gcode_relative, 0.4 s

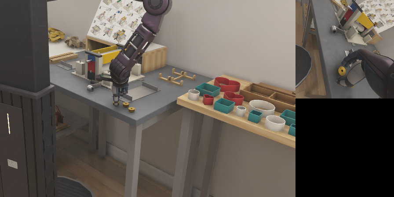R 111 -305 840, 0 0 -100, 91 41 0, 37, tips 12 14 104, 20 63 106, 5 64 106, -8 34 56, -18 33 50. Base. Camera -1020 -838 1415, 86 30 -40, 36 -93 8

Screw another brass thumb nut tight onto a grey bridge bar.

G91 G1 X0.3 Y0.2 Z-2.2 A0.0 B0.0 C0.0 S26.8
M100 (thumb) 0.0 4.9 1.0
M100 (index) 0.0 -6.0 0.0
M100 (middle) 0.0 -6.0 0.0
